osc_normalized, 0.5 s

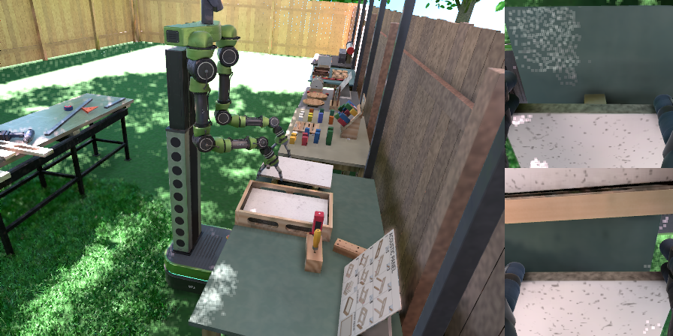R 428 4 885, 1 6 -100, -100 -3 -1, 126, tips 0 -72 146, 12 73 147, -12 77 146. L 441 326 889, 0 -7 -100, 99 -11 1, 126, tips 0 73 146, 12 -74 146, -12 -75 146. Base. Camera 657 -1778 1867, -17 87 -46, 97 22 6

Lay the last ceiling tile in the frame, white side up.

[-0.002, 0.001, 0.160, -0.002, -0.019, -0.001, -0.99, 0.000, -0.015, -0.002, 0.000, 0.000, 0.000, 0.000, -0.013, -0.001, 0.001, 0.003, 0.165, 0.001, -0.008, -0.001, -1.00, 0.000, 0.014, -0.006, 0.000, 0.000, 0.000, 0.000, 0.007, 0.005, 0.000, 0.000, 0.000]
